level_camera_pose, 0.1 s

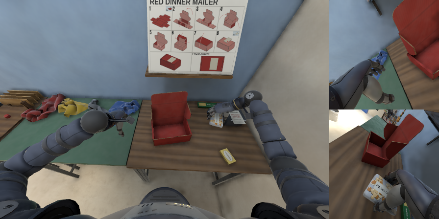R 324 559 410, 0 100 0, -96 0 28, 74, tips 16 1 126, 21 93 127, 4 87 125, -12 88 122, -28 90 109. L -207 477 303, 0 100 0, 5 0 -100, 73, tips 15 -3 125, 21 -91 126, 4 -90 125, -12 -91 122, -28 -91 109. Base. Head 1 49. Camera 1544, 0 75 66, 100 0 0
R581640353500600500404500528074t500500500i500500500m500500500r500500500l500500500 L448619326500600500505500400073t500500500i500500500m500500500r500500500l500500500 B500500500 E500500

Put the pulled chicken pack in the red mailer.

R577639348500600500413500549059t499508501m500491499 L448619326500600500505500400072l500499499 E499500
